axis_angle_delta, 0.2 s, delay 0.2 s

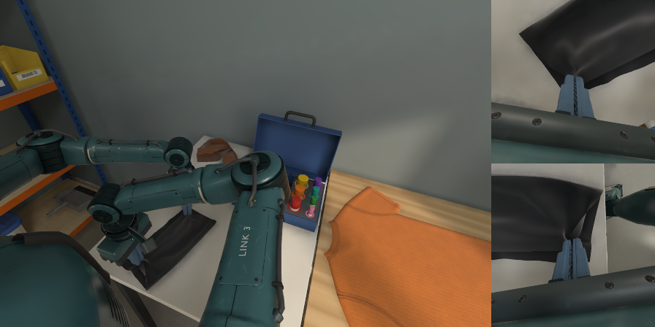R 278 102 28, 0 0 -100, -100 -3 0, 2. L 458 66 29, -6 -2 -100, -60 80 2, 2. Base. Camera 78 -235 605, 73 24 -64, 35 -93 5

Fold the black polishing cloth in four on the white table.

right position: 0.1 1.0 0.7; rotation: -0.32 -0.38 -0.87 0.4; gripper: 0.4
left position: 0.0 0.6 0.8; rotation: 0.00 0.00 -1.00 1.5; gripper: 0.3
base: 0.0 0.0 0.0
